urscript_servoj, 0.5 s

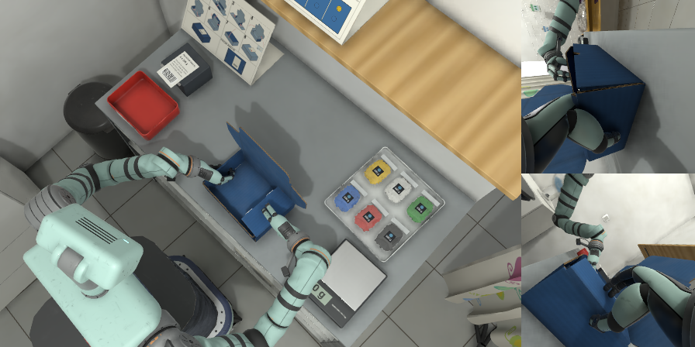R joints 31 20 2 101 117 -99 -32, 486 -106 80, 18 56 -81, 1 82 57, 42, tips 12 12 104, 18 67 105, 4 66 105. L joints 24 30 -23 123 54 -73 -33, 494 105 30, 70 5 -71, -11 99 -3, 9, tips 12 -28 103, 17 -50 104, 4 -50 104. Torso joints 207. Base. Camera 257 -369 1511, 20 25 -95, 73 -68 -3
servoj([0.5413, 0.3540, 0.0342, 1.7658, 2.0398, -1.7255, -0.5629]) # right
rq_move(123) # right
set_thumb([0.012, 0.012, 0.104]) # right
set_index([0.018, 0.067, 0.105]) # right
set_middle([0.004, 0.066, 0.105]) # right
servoj([0.4186, 0.5206, -0.3934, 2.1440, 0.9415, -1.2723, -0.5754]) # left
rq_move(227) # left
set_thumb([0.012, -0.028, 0.103]) # left
set_index([0.017, -0.050, 0.104]) # left
set_middle([0.004, -0.050, 0.104]) # left
set_torso([0.207])
set_base([0.000, 0.000, 0.0000])

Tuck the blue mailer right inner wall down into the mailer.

servoj([0.5802, 0.3804, -0.0837, 1.9100, 1.7403, -1.7681, -0.4453]) # right
rq_move(131) # right
set_thumb([0.013, 0.014, 0.104]) # right
set_index([0.017, 0.066, 0.106]) # right
servoj([0.4131, 0.5185, -0.3936, 2.1330, 0.9394, -1.2580, -0.5846]) # left
rq_move(254) # left
set_thumb([0.021, -0.051, 0.093]) # left
set_index([0.017, -0.038, 0.099]) # left
set_middle([0.004, -0.037, 0.097]) # left
